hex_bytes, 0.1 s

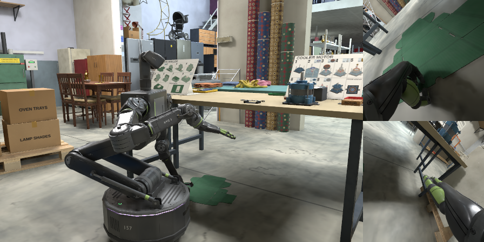R 140 351 1252, 17 98 6, 93 -18 32, 30, tips 56 104 74, 26 143 97, 4 153 102, -18 145 97, -40 123 85. L 23 969 1978, 2 100 0, -44 1 -90, 8, tips 17 -25 106, 19 -52 107, 6 -43 68, -9 -41 61, -21 -40 55. Base. Camera 968, 0 18 98, 100 1 0

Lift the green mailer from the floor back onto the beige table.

800800800800800800B078008008008008008008008008008008008008008008007FB8327E081C8057FDB877FE8318057F778D8038008008168007FD81180080C805800800800
